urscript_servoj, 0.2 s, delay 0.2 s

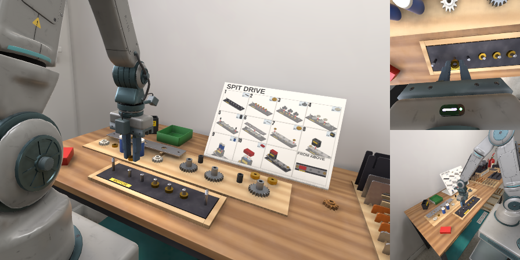R joints -18 16 -4 134 1 29 13, 400 83 928, 1 -1 -100, 0 -100 1, 21. Torso joints 532. Base. Camera -69 -311 1220, 87 38 -32, 43 -90 9
servoj([-0.3072, 0.2851, -0.0693, 2.3404, 0.0216, 0.5069, 0.2237])
rq_move(206)
set_torso([0.532])
set_base([0.000, 0.000, 0.0000])

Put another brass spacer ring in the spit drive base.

servoj([-0.3112, 0.3247, -0.0609, 2.3702, 0.0299, 0.4419, 0.2280])
rq_move(227)
set_base([0.000, 0.000, -0.0003])
